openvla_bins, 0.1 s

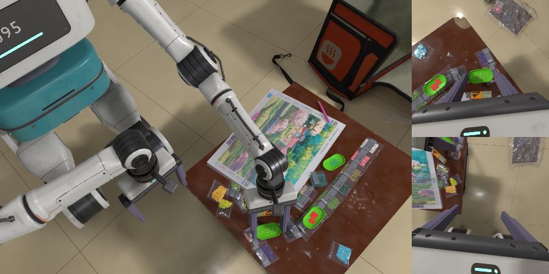R -115 161 829, 10 53 84, -74 60 -29, 128. L 179 266 904, 10 78 62, -98 20 -9, 75. Camera 951, -10 -53 -84

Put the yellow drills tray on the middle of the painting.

128 128 128 128 128 128 255 128 125 127 128 128 128 145
